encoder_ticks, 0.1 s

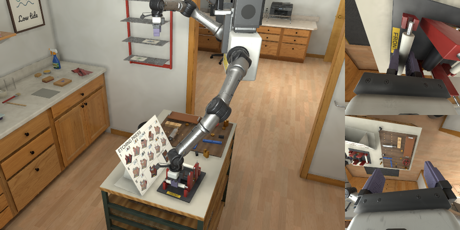R joints 122 21 -99 79 -62 98 -123, 544 -87 699, 0 0 -100, 0 -100 0, 94. L joints 44 63 -92 50 104 -45 -41, 381 660 80, -2 1 -100, -38 -92 0, 19. Torso joints 748. Base. Camera 345 1841 1195, 4 -86 -50, -100 -5 1
3433,2291,919,2948,1348,3166,654,94,2548,2765,997,2614,3235,1540,1581,19,748,0,0,2048

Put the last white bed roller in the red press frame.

3433,2291,919,2948,1348,3165,654,94,2548,2754,994,2601,3228,1537,1586,0,748,0,0,2048
